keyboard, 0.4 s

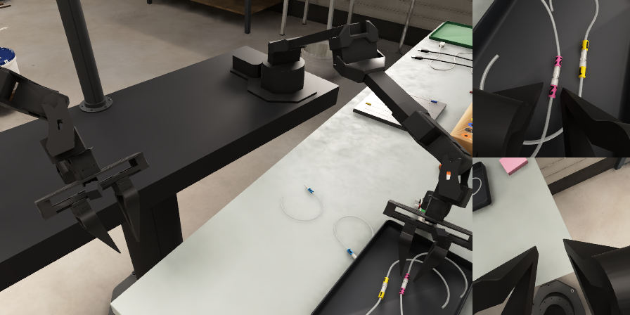R -157 420 338, 41 81 -43, -75 3 -66, 28. L 302 557 378, -32 82 -48, -83 0 56, 20. Camera 572, 0 63 78, 100 0 0

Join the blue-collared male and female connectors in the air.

R> x1 L> a5 r18 w8 q2 j2 x1
